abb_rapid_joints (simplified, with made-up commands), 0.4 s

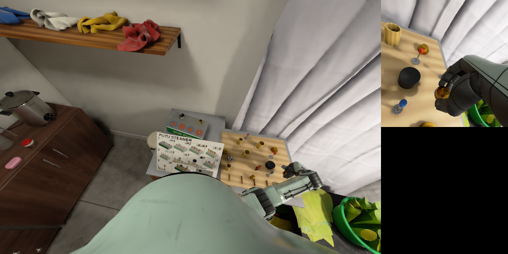R joints 75 35 49 19 -52 -32, 325 -643 865, 0 0 -100, 63 -77 0, 30, tips 20 31 148, 31 79 150, 8 81 150, -13 51 68. Torso joints 748. Base. Camera 104 29 1722, 60 -6 -80, -7 -100 2
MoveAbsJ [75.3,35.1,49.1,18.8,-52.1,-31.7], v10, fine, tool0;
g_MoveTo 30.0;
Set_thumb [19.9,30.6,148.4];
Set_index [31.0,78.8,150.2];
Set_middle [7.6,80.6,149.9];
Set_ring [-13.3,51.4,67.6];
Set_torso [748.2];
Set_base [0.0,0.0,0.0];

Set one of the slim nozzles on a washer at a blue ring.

MoveAbsJ [75.4,35.2,48.5,18.9,-51.7,-31.9], v10, fine, tool0;
g_MoveTo 15.5;
Set_thumb [21.0,49.5,143.4];
Set_index [29.7,69.7,147.9];
Set_middle [7.4,71.0,146.7];
Set_ring [-13.3,52.3,67.2];
Set_torso [753.4];
